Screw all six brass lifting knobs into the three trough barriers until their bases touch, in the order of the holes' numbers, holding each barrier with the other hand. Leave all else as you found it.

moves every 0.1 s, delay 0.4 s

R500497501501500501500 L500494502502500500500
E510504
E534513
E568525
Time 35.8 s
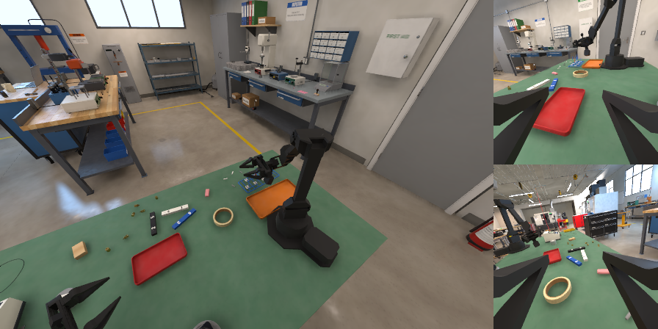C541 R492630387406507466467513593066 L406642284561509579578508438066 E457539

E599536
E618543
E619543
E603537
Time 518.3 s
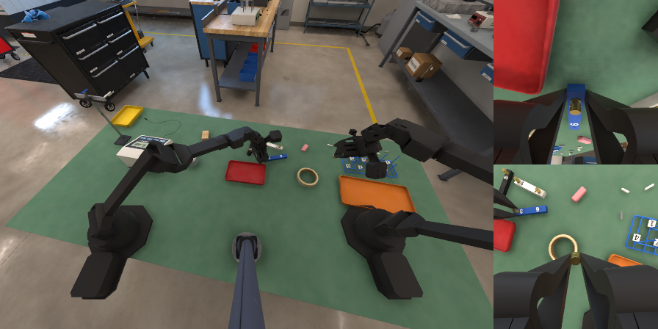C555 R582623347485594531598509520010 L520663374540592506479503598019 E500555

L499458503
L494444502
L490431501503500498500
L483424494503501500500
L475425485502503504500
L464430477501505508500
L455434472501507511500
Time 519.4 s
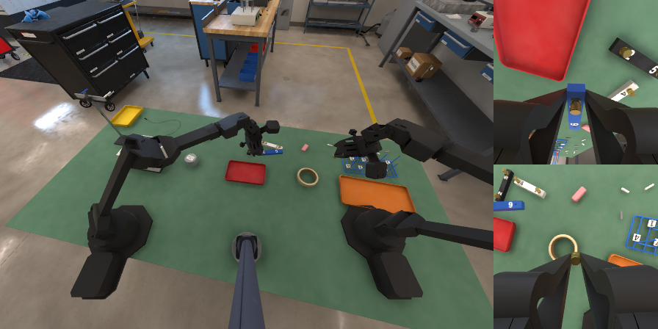C555 R582623347485594531598509520010 L510644368530595503482503598019 E500555

L451483455502511498500
L456499452501511493500
L465514449501511487500
L473526447500510483500
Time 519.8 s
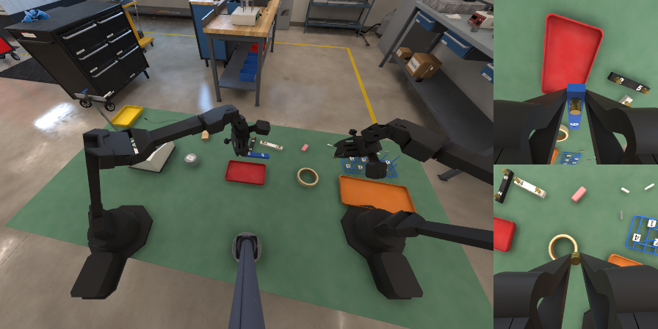C555 R582623347485594531598509520010 L492634357515599499491502600019 E500555

L480534452500509481500
L485539459499507482500
L490542471499504486500
L494541482499501491500
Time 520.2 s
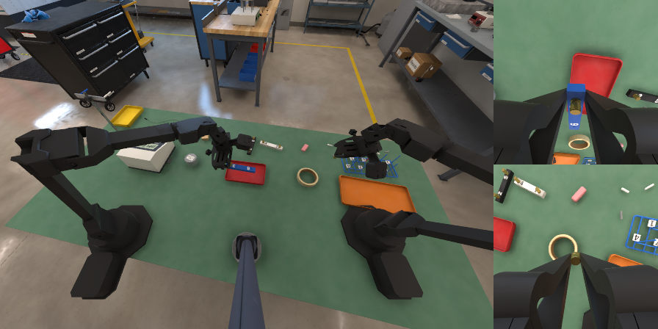C555 R582623347485594531598509520010 L478637343520598497504503600019 E500555

L498534491
L500529495
L501519498
L502511499
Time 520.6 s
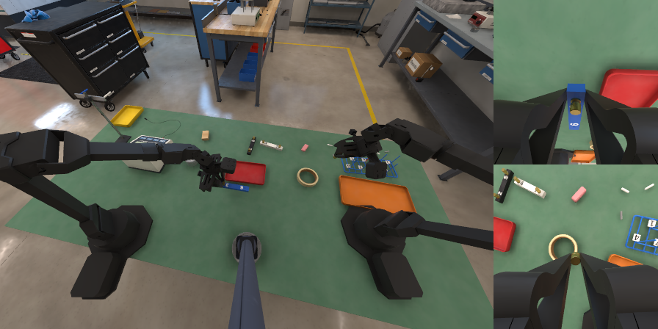C555 R582623347485594531598509520010 L472652330534594492513503599019 E500555

hold
hold
hold
hold
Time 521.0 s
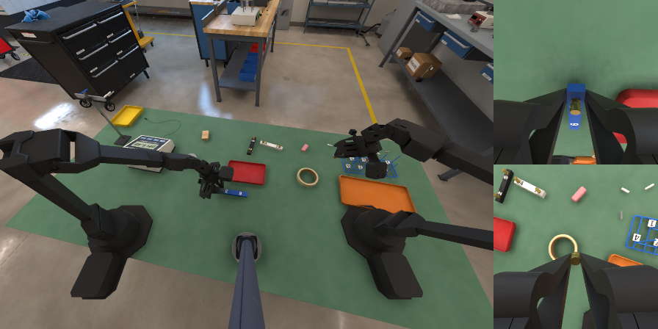C555 R582623347485594531598509520010 L471662329536593492512504599019 E500555

L501499498500501499519
hold
hold
L501499498500500500500
hold
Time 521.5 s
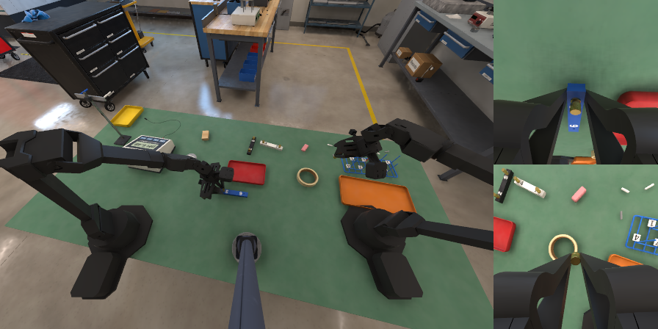C555 R582623347485594531598509520010 L472663329537593492512504599019 E500555

hold
L504489501501500498500
L506479503502500496500
L505475503501500492500
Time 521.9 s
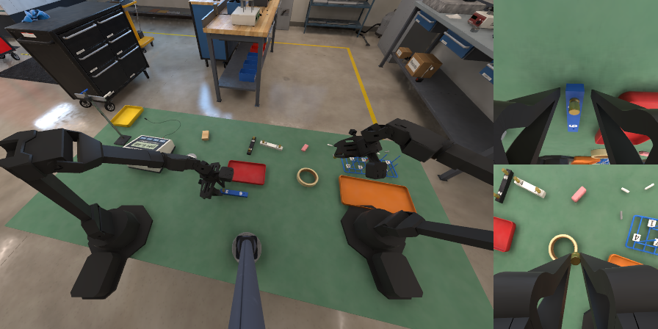C555 R582623347485594531598509520010 L472663329537592493512503599038 E500555

L505472503500501487500
L503476502498500482500
L500482501496499478503
L500488501494498475500
L499491501493497474500
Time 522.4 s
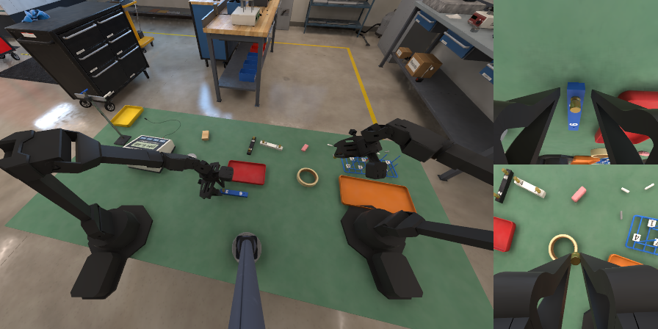C555 R582623347485594531598509520010 L472661329538592492512504599038 E500555

L500490503493495472500
L500489506494494472500
L501490508495493475500
L501491509497494480500
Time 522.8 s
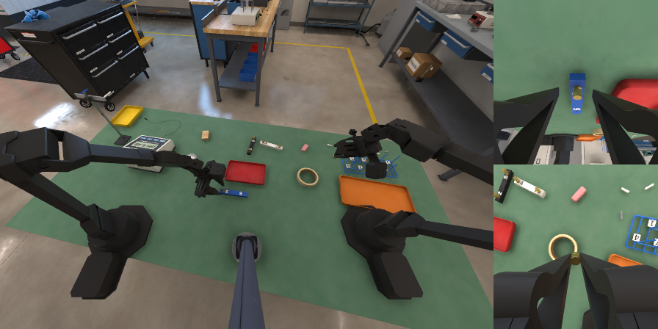C555 R582623347485594531598509520010 L472657328555583487517504598041 E500555

L501492507498495487500
hold
hold
hold
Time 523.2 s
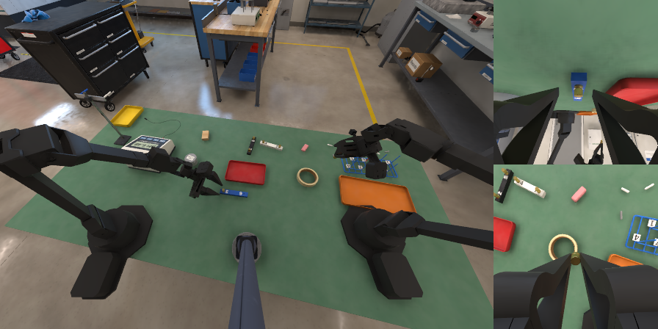C555 R582623347485594530598509520010 L471656329576563485517504599041 E500555

L500500501
L501503499500500499495
L502508498
L503510497500501499500
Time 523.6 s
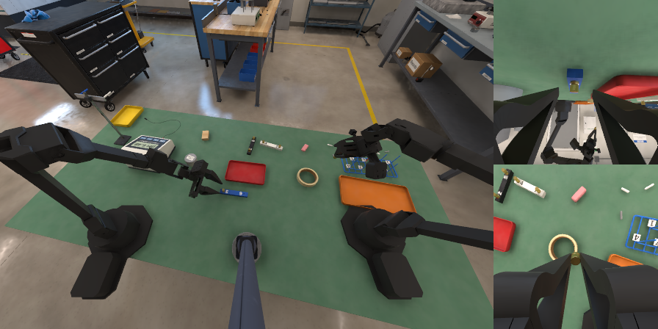C555 R582623347485594530598509520010 L471654330583555487513504599041 E500555

L503510496
L503508496
L502504497
L502501498500500499497
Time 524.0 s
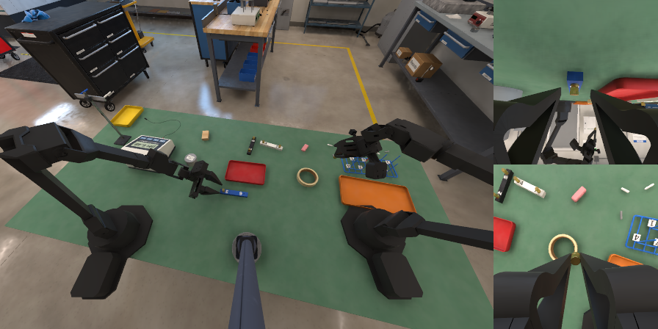C555 R582623347485594530598509520010 L471656330583555487513504599036 E500555

hold
hold
L502497498500501499500
hold
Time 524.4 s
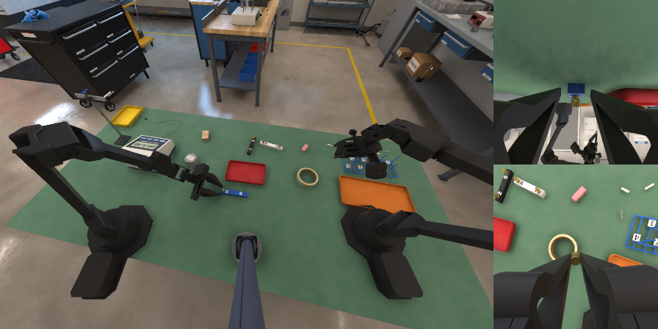C555 R582623347485594530598509520010 L472659330583555486514504599036 E500555

hold
hold
L502497498500501499467
hold
L502497499
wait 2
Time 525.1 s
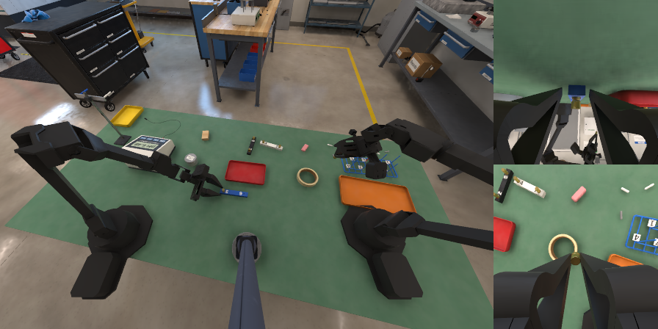C555 R582623347485594530598509520010 L472660330583555486514504599033 E500555

hold
hold
hold
R490492505501497501500 L502497499
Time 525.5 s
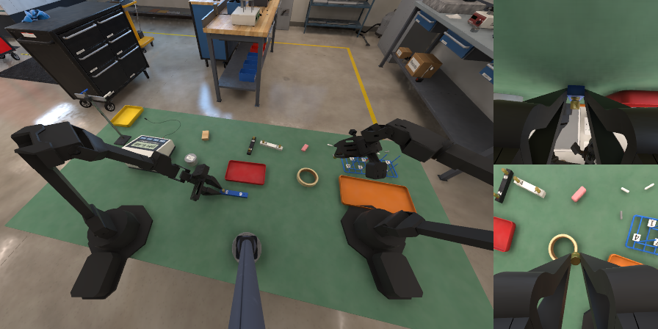C555 R582623347485594530598509520010 L472660329582555486514504599019 E500555

R478489509500494500500 L501498499
R459488513498489499500 L501499499
R443488515497484498500
R431492514496482497500 L501500500500500499500
R423495512495481496500 L501501500
R419499508495481496500
R418502503495481496500
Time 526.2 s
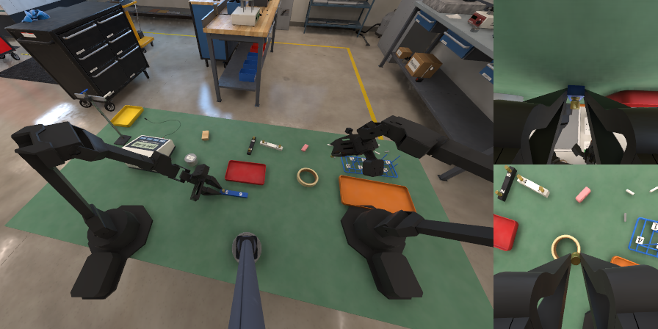C555 R578622348485595528597508524010 L472660329583555486514504599019 E500555

R420507497496481496500
R423511492496482496500
R425515486497482496500
R427518481497482496500
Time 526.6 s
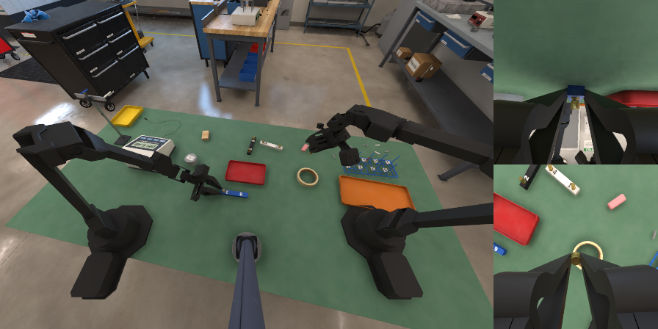C555 R557622352486597518591505542010 L472660329583554486514505599019 E500555

R430520475497483496500
R432522470497483496500
R435524466497484496500
R439526463498484496500
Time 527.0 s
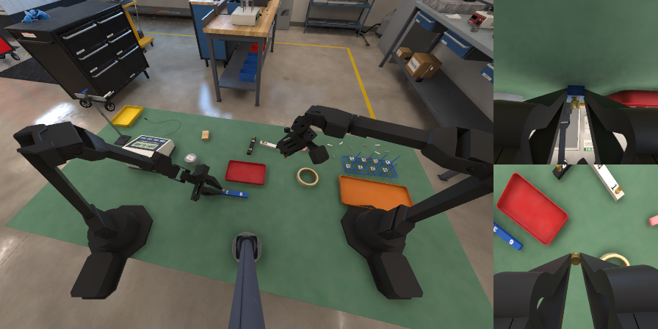C555 R533627350489599510581503558010 L472660329583554486514505599019 E500555

R444527461498484496500
R449526461499485496500
R459520466499488497500
R469513474500491499500
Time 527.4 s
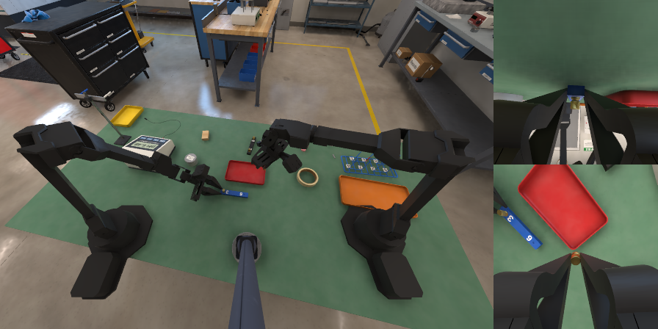C555 R513637341495600504570501571010 L472660329583554486514505599019 E500555

R480504485
hold
R492492499
hold
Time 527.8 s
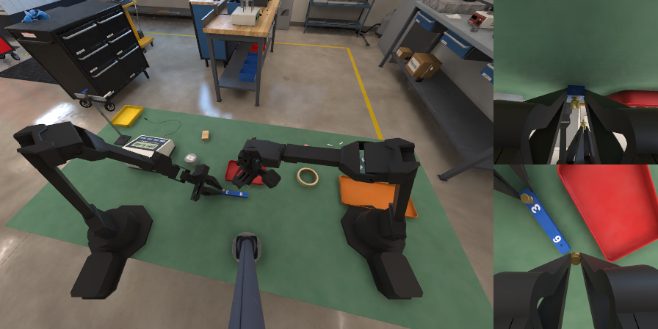C555 R498648329502600501558498581010 L472660329583554486514505599019 E500555

hold
R496491500501498503500
R497492501
R497491502502496504500
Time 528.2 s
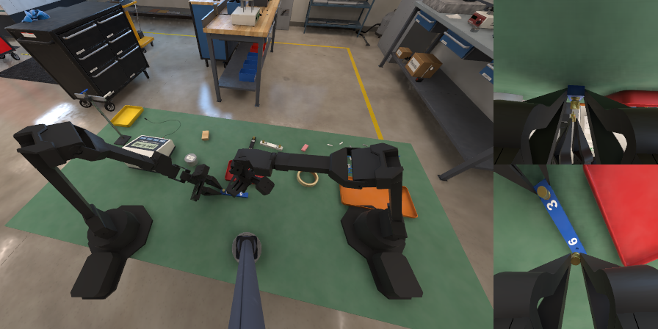C555 R495651325504600500555498584010 L472660329583554486514505599019 E500555

R498490503503496505500
R498490503503496505500
R497488503
R496485502502498505500
hold
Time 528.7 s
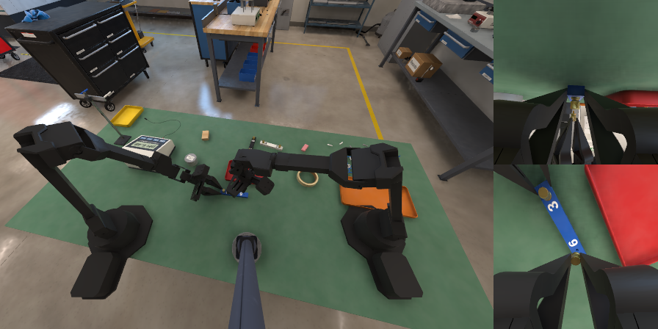C555 R494652325503600501553498585010 L472660329583554486514505599019 E500555

hold
hold
R499490500500499502500
R500497499499499500500
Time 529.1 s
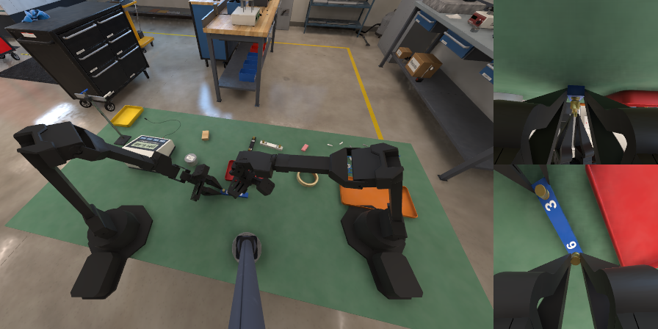C555 R495654326502600502551497586010 L472660329583554486514505599019 E500555

R500501498
R500504498499500499500
R499504499
R499503499499500500500
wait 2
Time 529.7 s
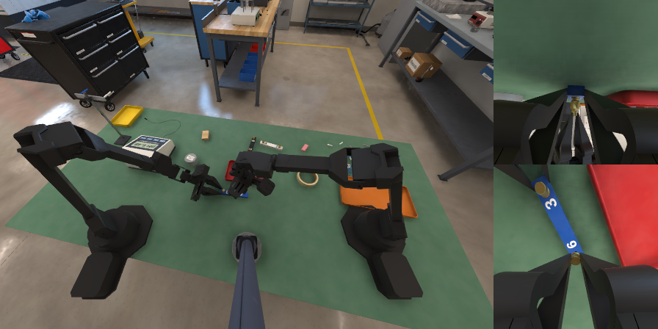C555 R495655326502600502550497586010 L472660329583554486514505599019 E500555

hold
R498495500500524502500
R497495500501549503500
R497494500502569504500
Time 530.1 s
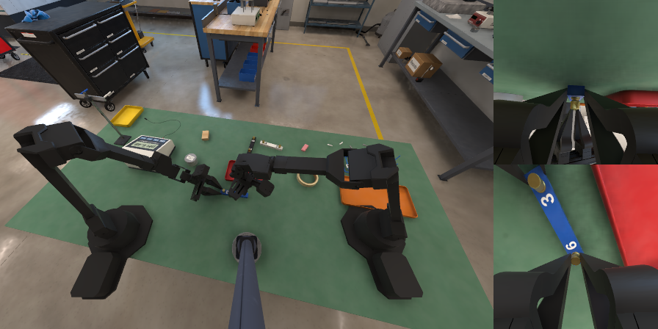C555 R495657325504600501550497586010 L472660329583554486514505599019 E500555

R497493500503574504500
R497492501503575504500
R496491501504575504500
R496491501504575504500
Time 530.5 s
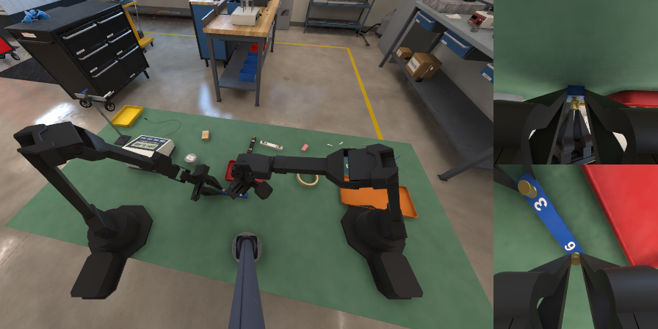C555 R495657325504600500568497573010 L472660329583554486514505599019 E500555

R497491501503576504500
R497491501503576504500
R497491501502576504500
R497491501502576504500
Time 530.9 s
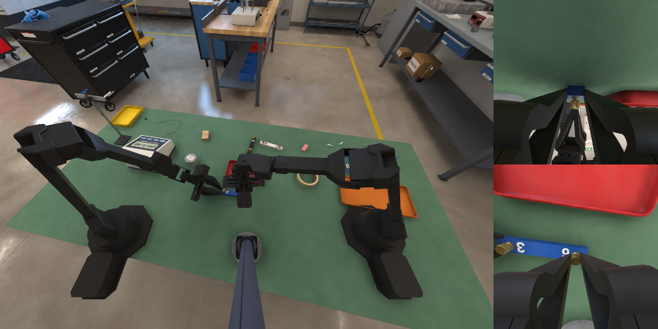C555 R495657325503600501600497495010 L472660329583554486514505599019 E500555

R497491501502572504500
R497491501502551503500
R497491500501527503500
hold
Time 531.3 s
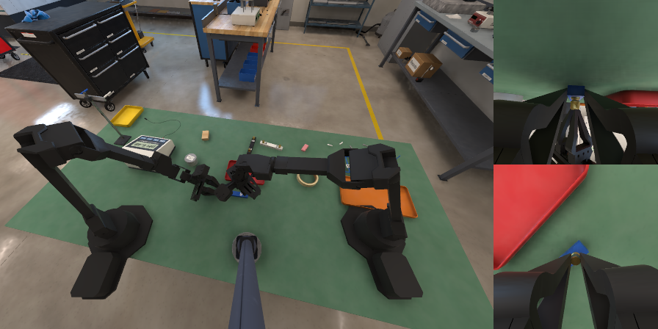C555 R495657325503600502559500420010 L472660329583554486514505599019 E500555

hold
R497491500501523503500
R497491500501545503500
R497491500501561504500
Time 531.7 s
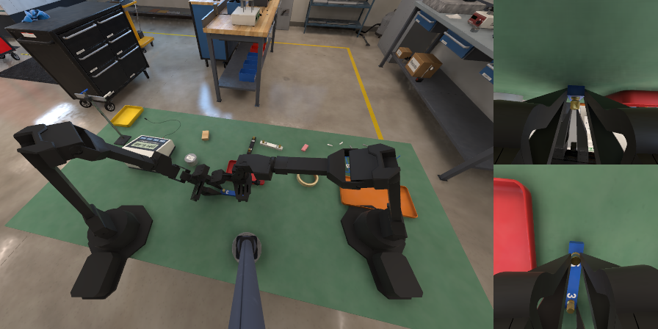C555 R495657325502600502499502400010 L472660329583554486514505599019 E500555

R497491500501566504500
R497491500501568504500
R497490500501568504500
R497490500501568504500
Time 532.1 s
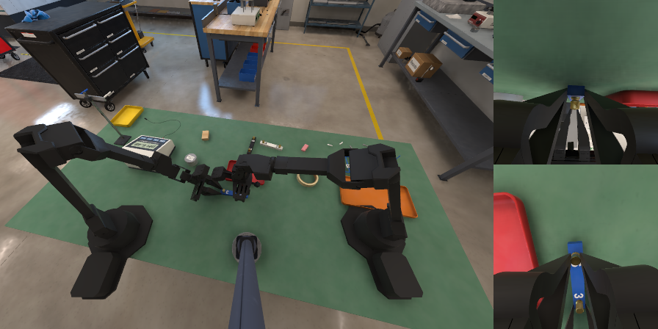C555 R495657326502600502477502403011 L472660329583554486514505599019 E500555

R498490500501568504500
R498490500502568504500
R498490500502568504500
R498490500502568504500
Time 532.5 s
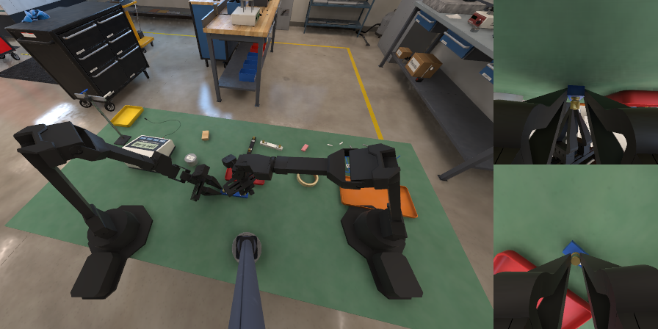C555 R495657326502600502415503447011 L472660329583554486514505599019 E500555

R498490500501568504500
R498490500501567504500
R497490500501567504500
R497490500501568503500
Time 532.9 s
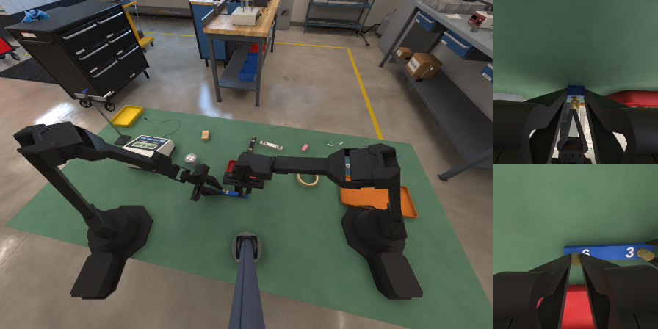C555 R495658326502600502403502523011 L472660329583554486514505599019 E500555

R497490500501565503510
R497490500501546503500
R497490501501525503500
hold
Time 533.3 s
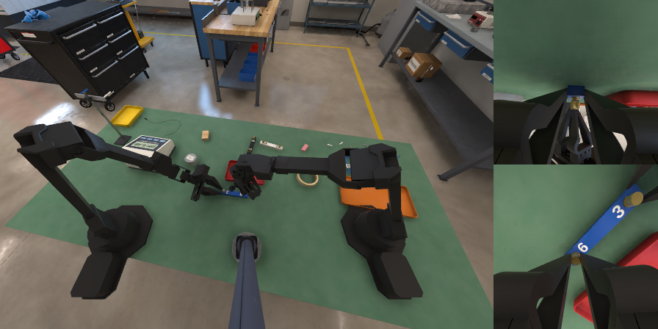C555 R495658326502600502447500585011 L472660329583554486514505599019 E500555

R496490501501499503500
R497490501501476502500
R497490500500451501500
R497491500500433501500
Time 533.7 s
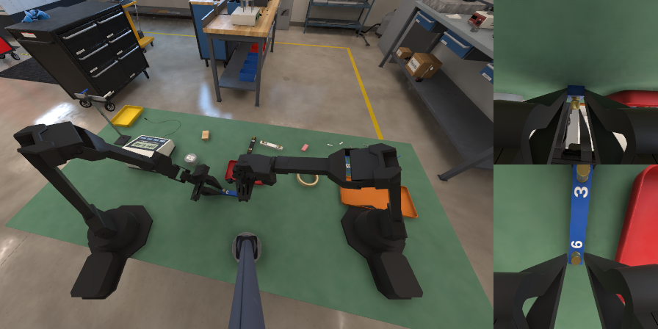C555 R495658325503600501503499600021 L472660329583554486514505599019 E500555

R497491500500426501500
R496491500500424501500
R497491500500423501500
R497491500499422500500
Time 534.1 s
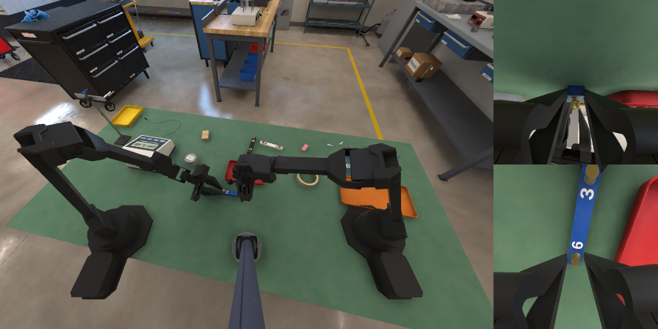C555 R495658326502600502482499598021 L472660329583554486514505599019 E500555

R497491500499422500500
R497491500500423500500
R496492500500423501500
R495492500500423501500
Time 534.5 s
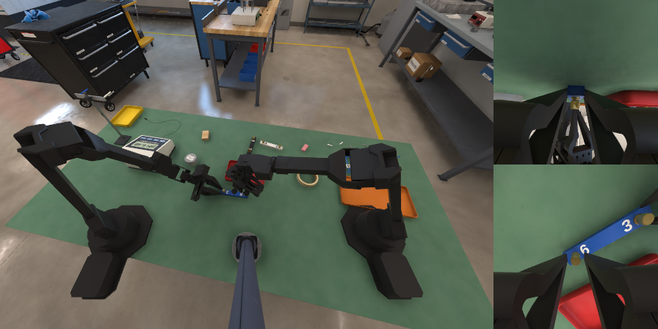C555 R495658326502600502413501550021 L472660329583554486514505599019 E500555

R495492499499423501500
R496492499499422500500
R496492499499422500500
R496491500500423501500
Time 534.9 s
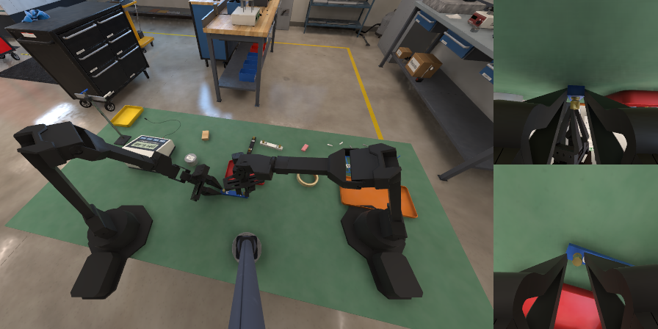C555 R496658326503600502407503464021 L472660329583554486514505599019 E500555

R495491500500423501500
R496491500500423501500
R496491500500423501500
R497491499499423501500
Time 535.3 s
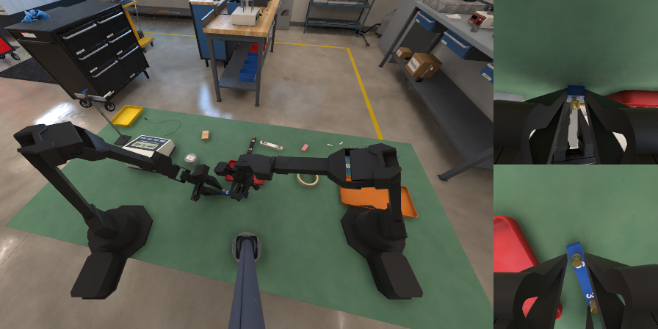C555 R496658326503600502471502404021 L472660329583554486514505599019 E500555

R497491499499423500500
R497491499500423500500
R497491500500423501500
R496491500500422501500
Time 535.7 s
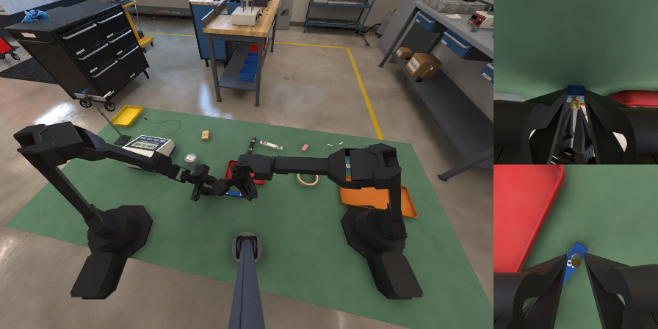C555 R495658326502600502556500417021 L472660329583554486514505599019 E500555

R496491499499422501500
R496491499499423500500
R496491499499427501500
R496491500500448501500
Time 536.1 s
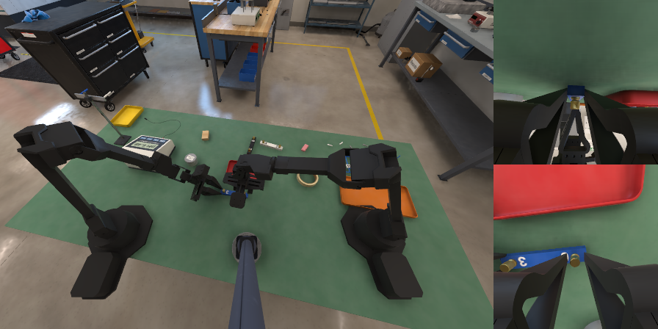C555 R495658326502600502600498492021 L472660329583554486514505599019 E500555

R495491500500471502500
hold
hold
R496491500501499503479
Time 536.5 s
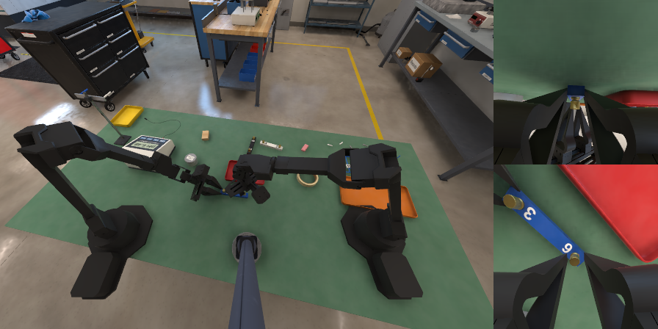C555 R496658325503600502569497572021 L472660329583554486514505599019 E500555

hold
hold
hold
R497490500501504502500
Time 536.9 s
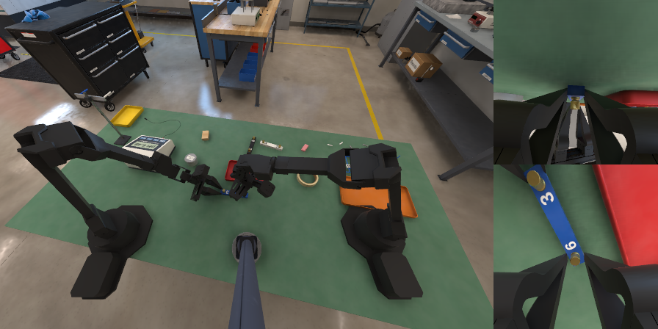C555 R496658325503600501549497587021 L472660329583554486514505599019 E500555

R497491500501524503500
R497491500501549503500
R497491500502567503500
R497491501502574503500
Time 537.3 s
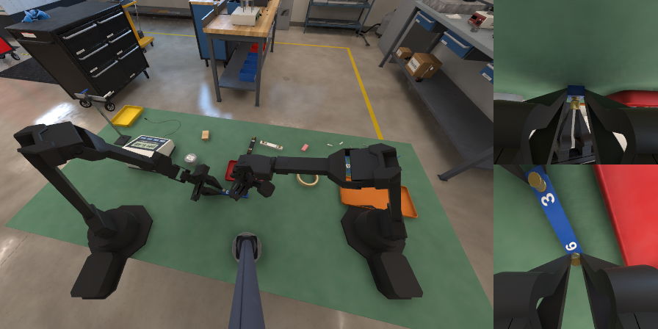C555 R495658325502600502549498587011 L472660329583554486514505599019 E500555

R497491501502576503500
R497491501502576503500
R497492501502577503500
R497492501502577503500
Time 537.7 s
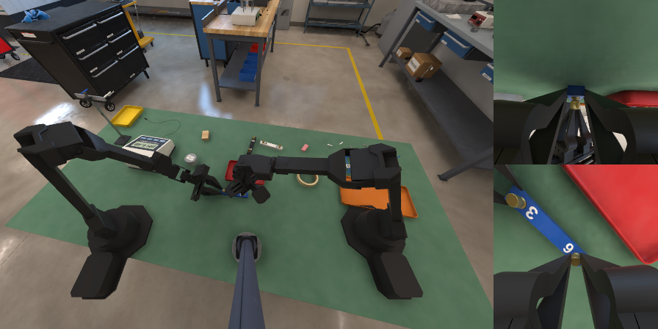C555 R495658325502600502582497558011 L472660329583553486514505599019 E500555

R497492501502576503500
R497492501502576503500
R497491501501577503500 L500501500
R497491501501577503500
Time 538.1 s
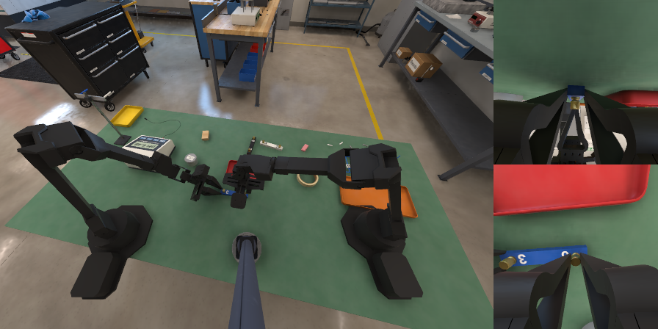C555 R495658325502600502596499473011 L472660329583553486514505599019 E500555

R497491501501577503500
R497491501502577503500
R497491501502577503500
R497492501502577503500
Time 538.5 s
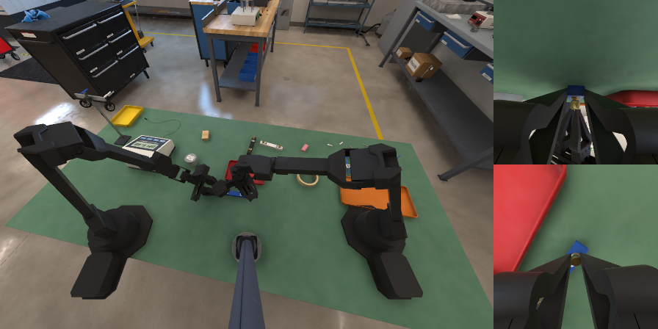C555 R495658325502600502540501408011 L472660329583553486514505599019 E500555

R497491501502577503500
R497491501502577503500
R497491501501577504500
R497491501501577504500
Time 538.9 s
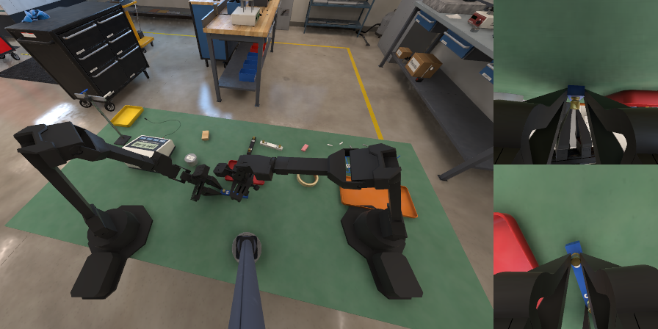C555 R495658325502600502453503412011 L472660329583553485514505599019 E500555

R497491502501577504500
R497491502502577504500
R497491502502577504500
R497491502502577504500
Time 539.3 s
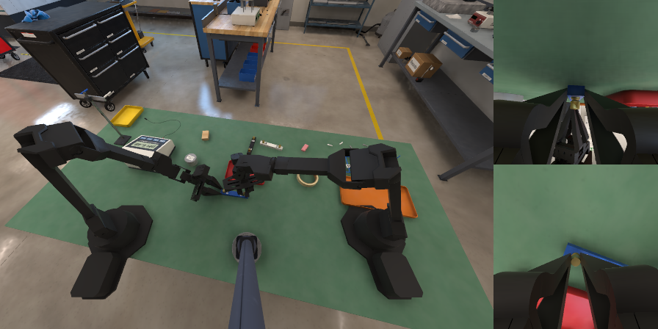C555 R495658325502600502402503482011 L472660329583553485514505599019 E500555

R497491502502577504500
R497491502502573504510
R497491502501552503500
R497491502501528503500
